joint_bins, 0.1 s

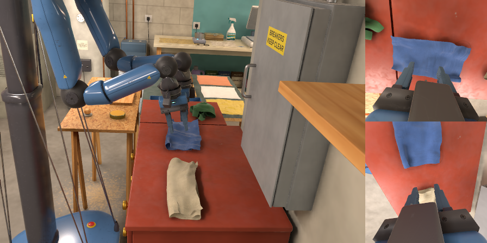R joints 2 4 112 0 -103 -91, 497 -227 1039, 24 0 -97, 97 -1 24, 41. L joints -31 24 81 -3 -99 24, 531 -37 1011, 11 0 -99, -10 -100 -1, 60. Torso joints 844. Base. Camera 418 -1292 1530, 8 91 -40, 100 -6 6

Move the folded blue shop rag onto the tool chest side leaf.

128 128 128 128 128 128 112 128 130 119 129 132 128 163 128 128 128 128
